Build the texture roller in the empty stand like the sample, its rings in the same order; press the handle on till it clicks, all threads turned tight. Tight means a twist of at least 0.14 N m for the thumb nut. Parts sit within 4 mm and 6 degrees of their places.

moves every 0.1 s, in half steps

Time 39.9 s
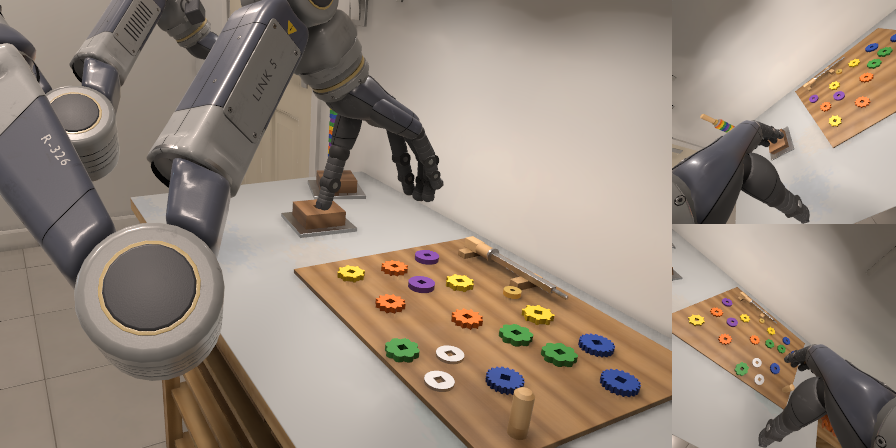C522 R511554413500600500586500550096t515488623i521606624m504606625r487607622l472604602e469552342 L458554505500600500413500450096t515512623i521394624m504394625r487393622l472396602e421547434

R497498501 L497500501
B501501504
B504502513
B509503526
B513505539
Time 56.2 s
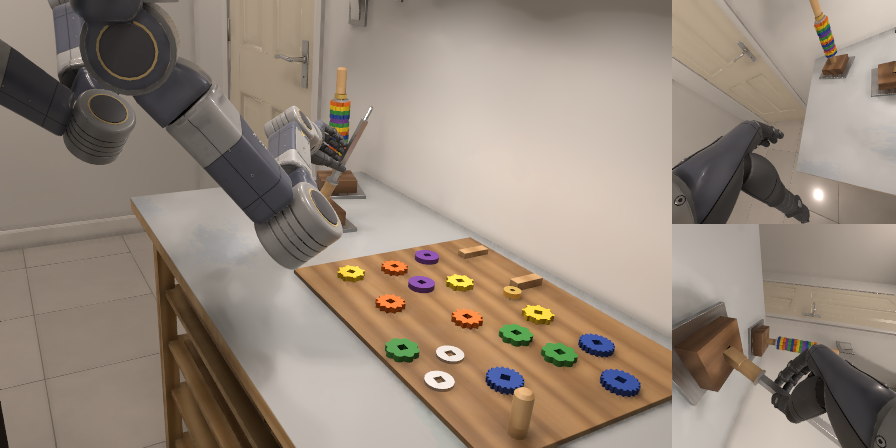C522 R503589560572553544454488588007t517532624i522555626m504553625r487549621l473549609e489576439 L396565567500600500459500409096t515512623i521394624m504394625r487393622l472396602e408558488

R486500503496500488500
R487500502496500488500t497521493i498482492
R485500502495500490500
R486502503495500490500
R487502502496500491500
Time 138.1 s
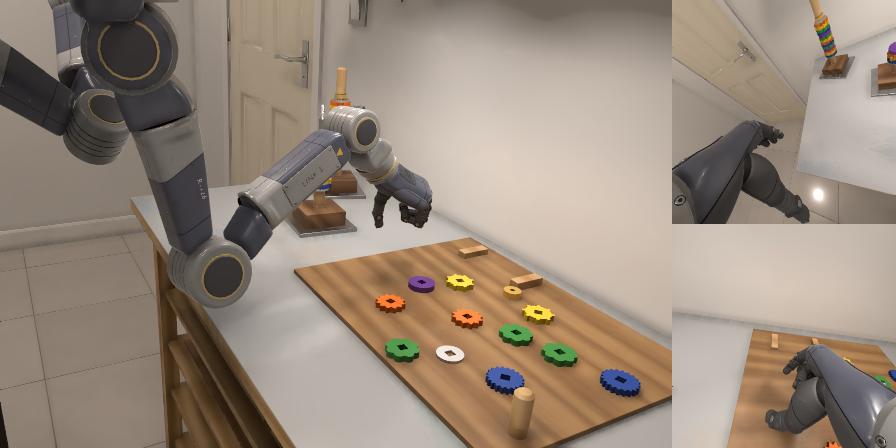C522 R532598506495593537599501512039t515510625i515584626m506544574r490540566l479539560e459592438 L396565567500600500459500409096t515512623i521394624m504394625r487393622l472396602e408558488

R560518415498516499500
R560518415498516499500e501500482
R559518414500514500500
R559518414500514500500
R560518415498514499500
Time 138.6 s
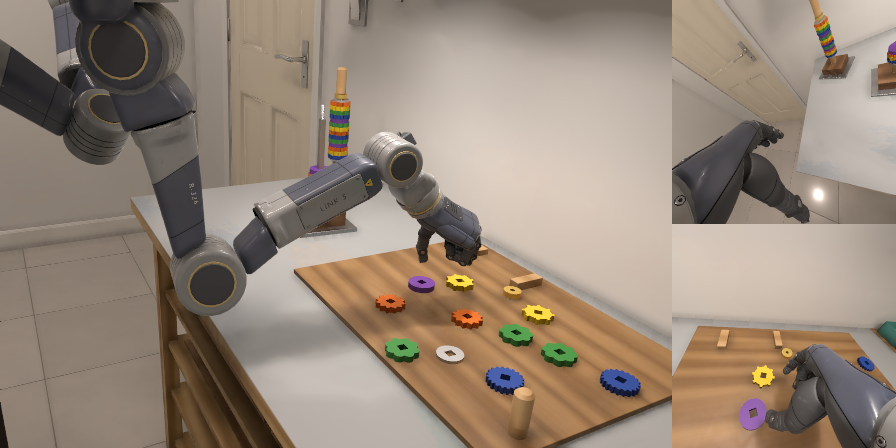C522 R551605480500593537600501497039t515510625i515584626m506544574r490540566l479539560e460592434 L396565567500600500459500409096t515512623i521394624m504394625r487393622l472396602e408558488

R560518415498514499500
R558518416498514499500
R557516417499514497500
R551514426500512500500
R542512437500512500500
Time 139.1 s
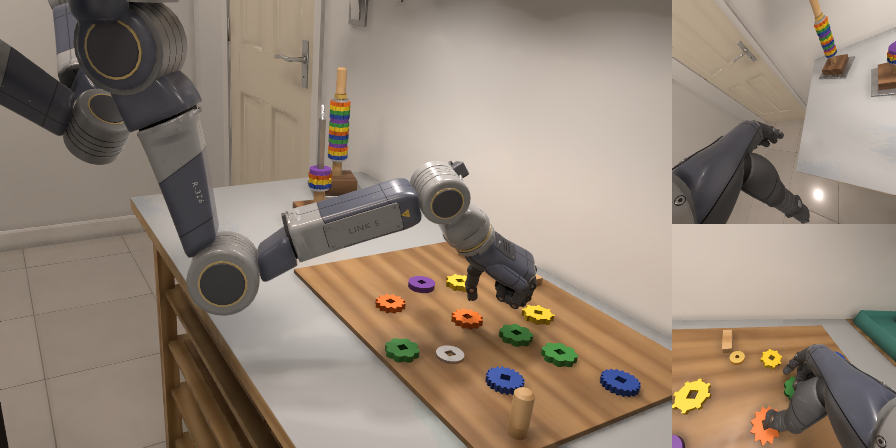C522 R567610458504593536599501485039t515510625i515584626m506544574r490540566l479539560e466590431 L396565567500600500459500409096t515512623i521394624m504394625r487393622l472396602e408558488

R532508451499510497500
R523506462498506499500
R514502476500504500500
R508502486
R502500492
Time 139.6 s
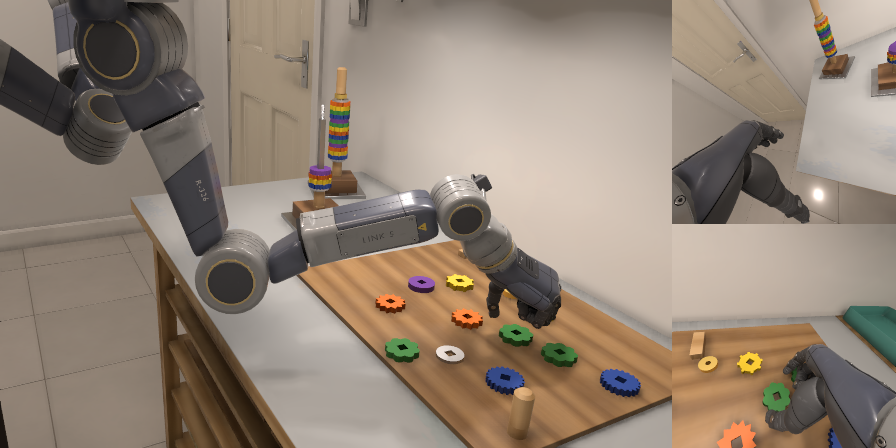C522 R573612450506593536598501480039t515510625i515584626m506544574r490540566l479539560e469589430 L396565567500600500459500409096t515512623i521394624m504394625r487393622l472396602e408558488

hold
hold
R497498501
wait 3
R498510499498502499500e496500495
R498524499e491502495
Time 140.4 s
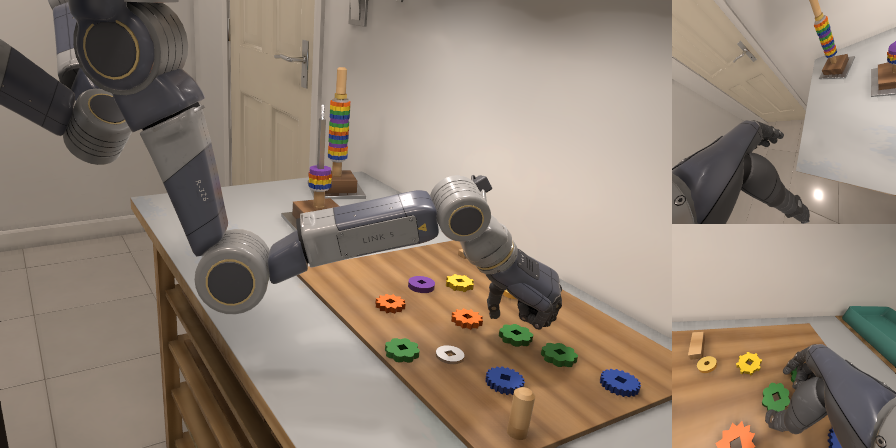C522 R573612450507593535598501480039t515510625i515584626m506544574r490540566l479539560e469589429 L396565567500600500459500409096t515512623i521394624m504394625r487393622l472396602e408557488

R498528499t500505500i501495500r500500499l500500499
R497526501t500503500i500497500r499500500l500501500
R498518499501500498500t500504500i500495500l500500501
R498508499t500504500i500496500l500500501
R497502498
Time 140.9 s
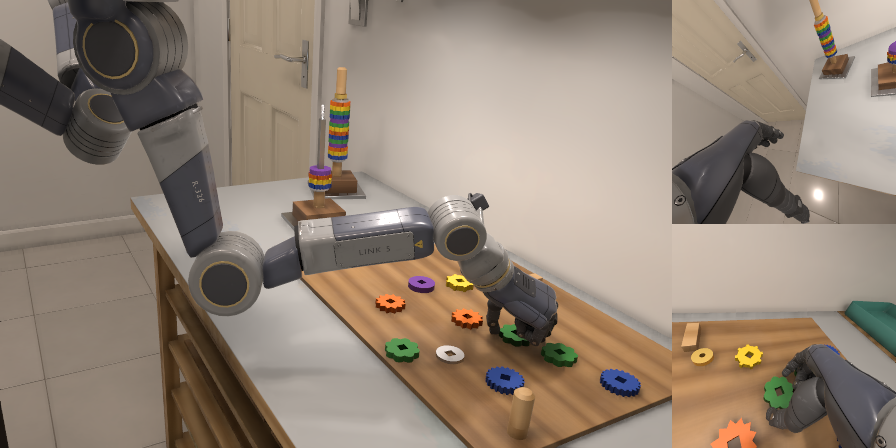C522 R573619450507593535598500480033t516513625i515578626m506544574r490540566l479539560e467589429 L396565567500600500459500409096t515512623i521394624m504394625r487393622l472396602e408557488

Ri500495500r501500500
Rt499504500i500495500
Rt499505500i500499500
Rt499505499i500496499l500500499
Rt500510498i501491498m500500498r500500498l500500498
Rt500516497i502486497m500500497r500500497l501500497
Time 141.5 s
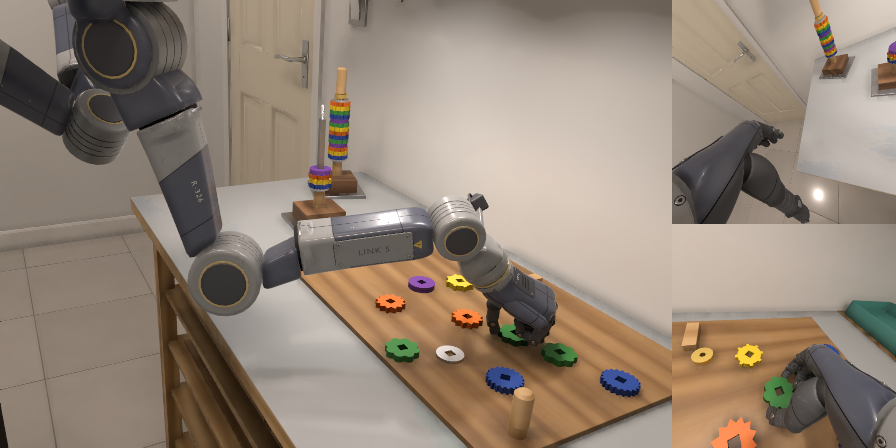C522 R573619450507593535598500480030t516514624i515573625m507544573r491540565l479539559e467589429 L396565567500600500459500409096t515512623i521394624m504394625r487393622l472396602e408558488

R498498499m500500497
R497480501t500517498i501487498m500500497r500500497l501501497
R498456503m500500497r500500497
R489430514500494500500m500500497l500500498
R478416529500488500500i502485497m500500497r499500497l500500498
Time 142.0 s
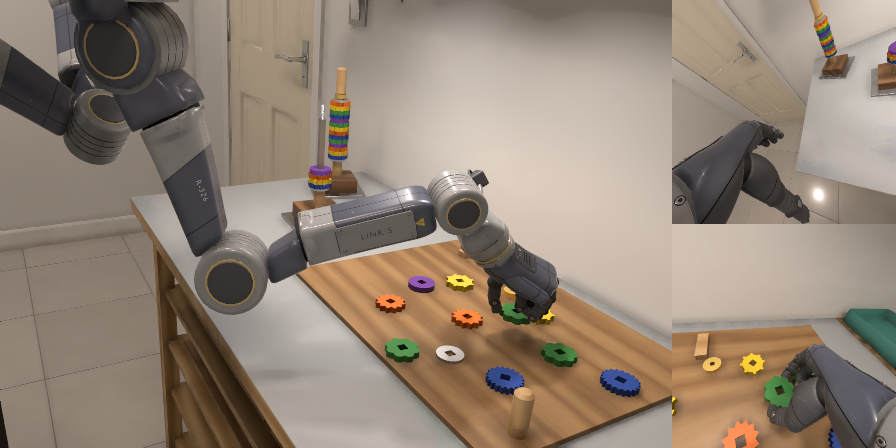C522 R571608452506593535598500483028t516516624i515574625m507544568r491540561l479540555e469589429 L396565567500600500459500409096t515512623i521394624m504394625r487393622l472396602e408558488

R464422548500482500500
R453436567500476500500m500500497r500501497l500501498
R448446576500472500500
R447452578500470500500
R446454579500470500500i501485497m500501498r499501499l500501498e512496503
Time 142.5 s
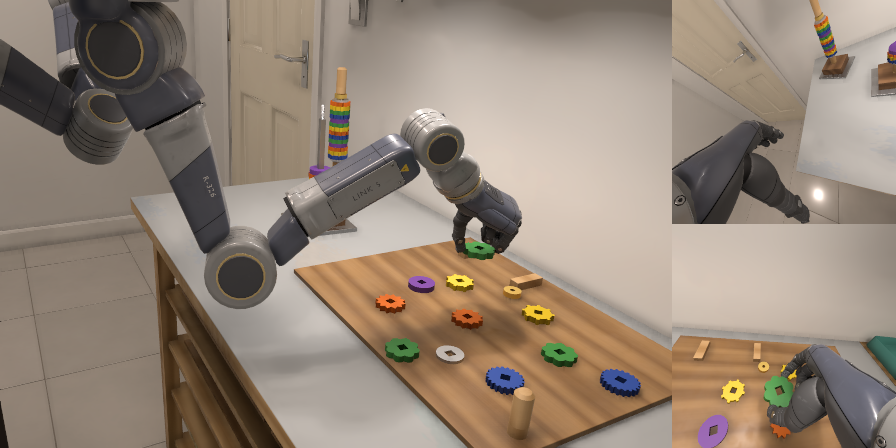C522 R558592472498594535600499507028t516516624i516574625m507544564r490541558l479541552e471588432 L396565567500600500459500409096t515512623i521394624m504394625r487393622l472396602e408557488

R444454578502472501500
R445454577502472501500
R446454579500470500500r500501499
R446454579500470500500
R446454579502472501500
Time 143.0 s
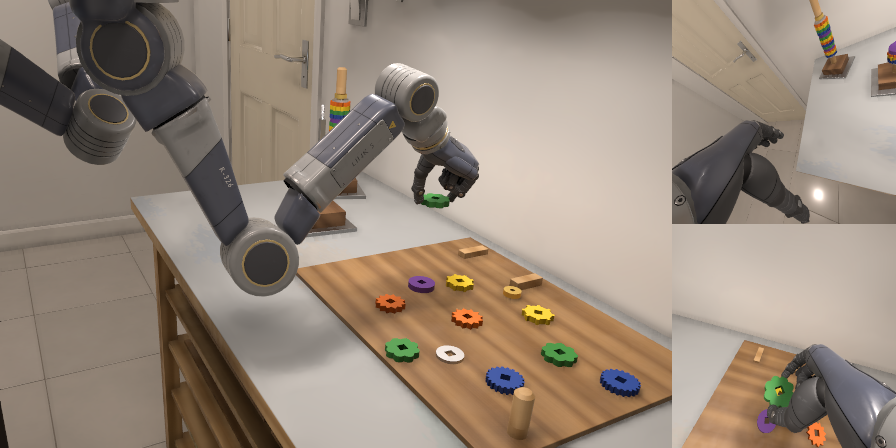C522 R543580494488594533594500534029t516516624i515574625m507545563r490542556l478542551e476585435 L396565567500600500459500409096t515512623i521394624m504394625r487393622l472396602e408558488

R446454579502472501500
R444454578500470500500
R444454578500470500500e537472527
R446454579500472500500
R446454579502472501500
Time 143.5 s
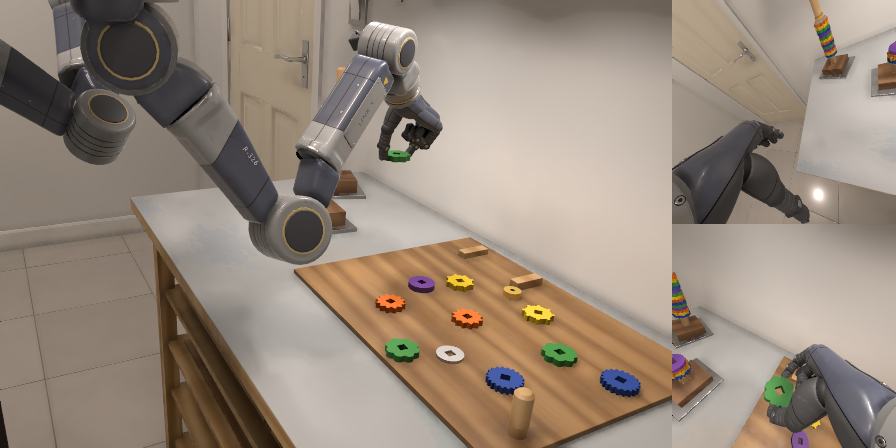C522 R528567517479594529581500559029t516516624i515574625m507545563r490542556l478542551e486578443 L396565567500600500459500409096t515512623i521394624m504394625r487393622l472396602e408558488

R443454580502470501500
R446452579500472500500
R446454579500472500500
R443458580502472501500
R443460580503472499500
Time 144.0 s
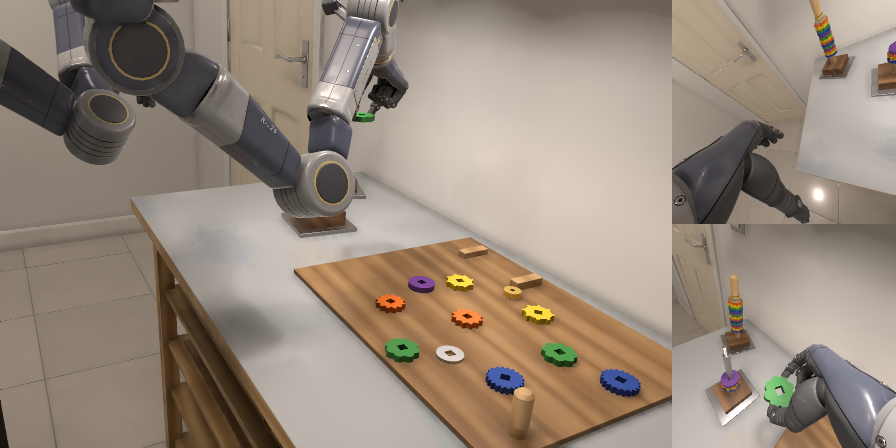C522 R513555539472593522562500579029t516516624i515574625m507545563r490542556l478542551e493567458 L396565567500600500459500409096t515512623i521394624m504394625r487393622l472396602e408558488

R442468582501470498500e510458553
R442478582500470500500e504460551
R449488574502476501500e496468546
R455496564502480501500
R464500548501484498500
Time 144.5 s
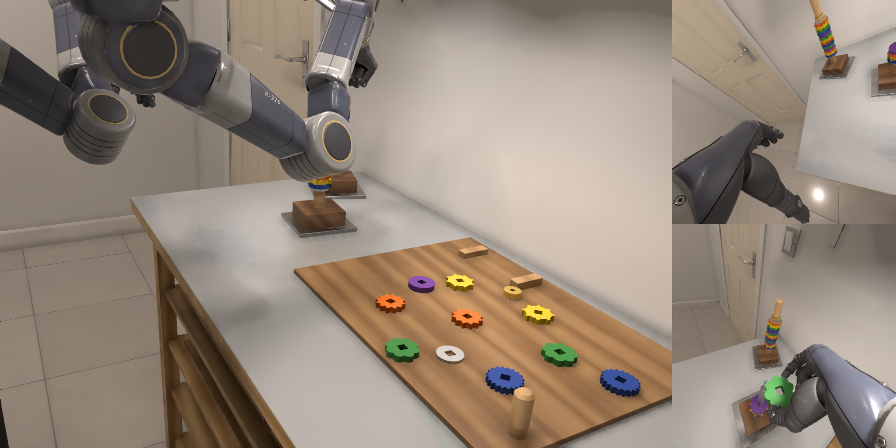C522 R499552560467593514540501591029t516516624i515574625m507545563r490542556l478542551e494557471 L396565567500600500459500409096t515512623i521394624m504394625r487393622l472396602e408557488

R472502535501488498500
R482502522502492501500
R488500512502496501500
R492500505
hold
